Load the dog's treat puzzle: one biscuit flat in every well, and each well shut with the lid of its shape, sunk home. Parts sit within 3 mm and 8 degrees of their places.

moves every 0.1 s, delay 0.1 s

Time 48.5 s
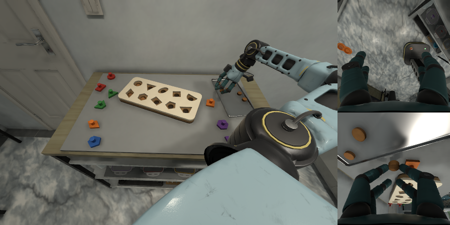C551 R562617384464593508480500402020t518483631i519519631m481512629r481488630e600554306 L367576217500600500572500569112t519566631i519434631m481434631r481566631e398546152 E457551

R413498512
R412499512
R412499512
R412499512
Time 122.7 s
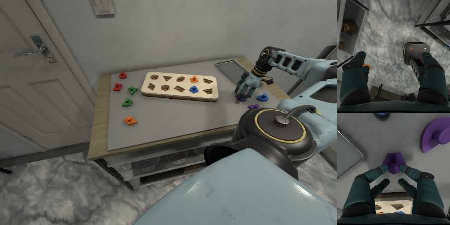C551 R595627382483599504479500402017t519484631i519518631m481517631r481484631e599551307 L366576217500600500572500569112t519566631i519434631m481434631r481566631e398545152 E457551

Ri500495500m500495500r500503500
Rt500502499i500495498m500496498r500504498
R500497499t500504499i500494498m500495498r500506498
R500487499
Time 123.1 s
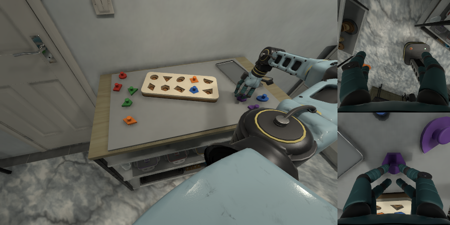C551 R595627382483599504479500402013t519486631i519515631m481512630r481488630e599552307 L366576217500600500572500569112t519566631i519434631m481434631r481566631e398545152 E457551

R498473500t500505499m500497499r500504499
R488455501500499500500i500494498
R473445502500498500500
R451454505500496500500
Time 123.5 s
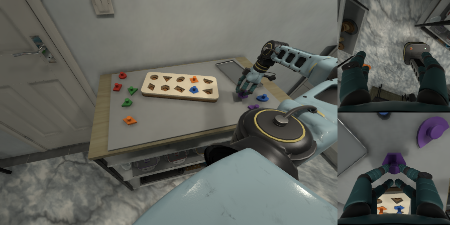C551 R593619383483598504479500402012t519487631i519515631m481509629r481492629e600550305 L366576217500600500572500569112t519566631i519434631m481434631r481566631e398545152 E457551

R432470507500495500500
R417486509500494500500e489503520
R410494510500493501500e484506527
R408497510500493501500e479507532
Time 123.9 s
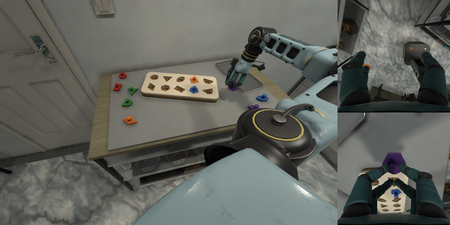C551 R570609385484599503485500401012t519487631i519515631m481509629r481492629e598549310 L367576217500600500572500569112t519566631i519434631m481434631r481566631e398545152 E457551

R408498509500493501500e475508537
R408499509500493501500
R408499509500493501500
R408499509500493501500
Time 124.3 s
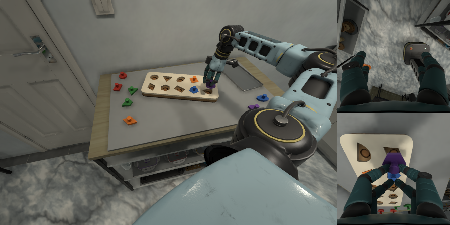C551 R545609388483599501491500400012t519487631i519515631m481509629r481492629e592551318 L367576217500600500572500569112t519566631i519434631m481434631r481566631e398545152 E457551

R408499509500493501500
R408499509500494500500
R408499509501494500500
R409502509501494500500
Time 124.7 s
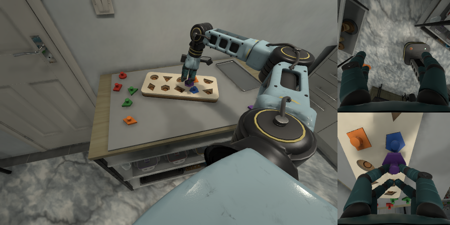C551 R518609391483599499498499400012t519487631i519515631m481509629r481492629e578554330 L367576217500600500572500569112t519566631i519434631m481434631r481566631e399546152 E457551

R413507509501494501500
R433517506501495501500
R455526504
R478524501
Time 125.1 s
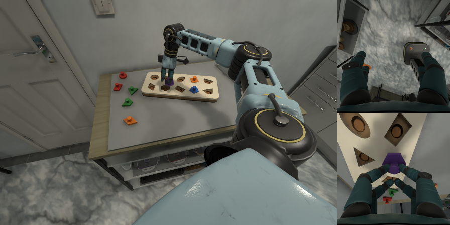C551 R492613394483599498505499400012t519487631i519515631m481509629r481492629e556557340 L367576217500600500572500569112t519566631i519434631m481434631r481566631e399546152 E457551

hold
R498507500
hold
hold
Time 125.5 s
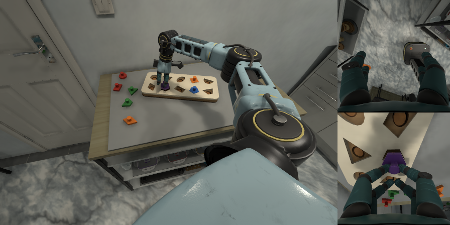C551 R489617394483598499505500400012t519487631i519515631m481509629r481492629e553559340 L367576217500600500572500569112t519566631i519434631m481434631r481566631e399546152 E457551

hold
hold
R503501500500499500500
R504503500500498500500
R504504500
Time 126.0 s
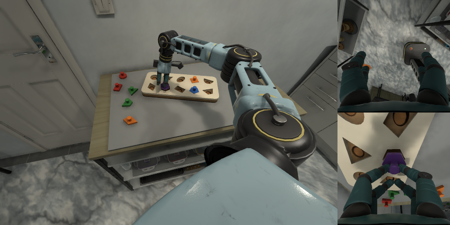C551 R489617394483598499505500400012t519487631i519515631m481509629r481492629e553559340 L367576217500600500572500569112t519566631i519434631m481434631r481566631e399546152 E457551

R502504500
R501504500
R501505499
R501506499
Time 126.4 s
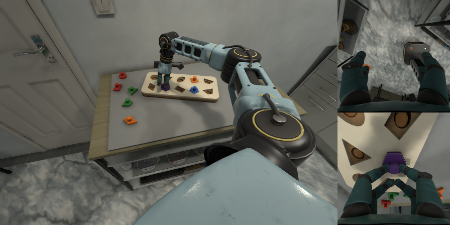C551 R490619394483598499507500400012t519487631i519515631m481509629r481492629e553559340 L367576217500600500572500569112t519566631i519434631m481434631r481566631e399546152 E457551

R501507499
R501508499
R501507499
hold
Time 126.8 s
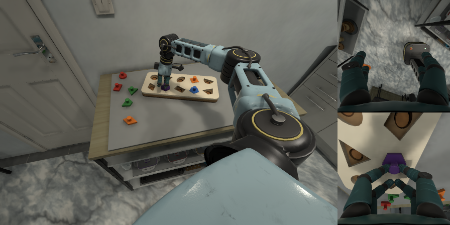C551 R490621394483598499507500400012t519487631i519515631m481509629r481492629e553560340 L367576217500600500572500569112t519566631i519434631m481434631r481566631e399546152 E457551

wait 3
Rt500502499i500497499
R501500499t500499500i500501500
Rt500498500i500502500m500502500r500498500
Rt500496500i500504500m500505500r500495500
Rt500493500i500507500m500508501r500491501
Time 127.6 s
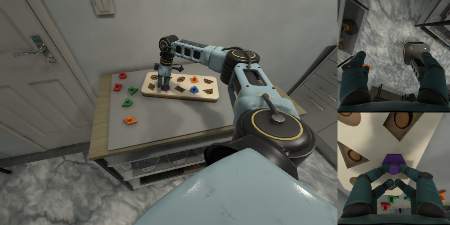C551 R490622394483599499507500400014t519485631i519516631m481510629r481492629e553560341 L367576217500600500572500569112t519566631i519434631m481434631r481566631e399546152 E457551

Rt500492500i500508500m500509501r500490501
Rt500493500i500508500m500507501r500492501
R501499500t500494500i500507500m500506501r500493501
R501495500t500495500i500506500m500504501r500495501
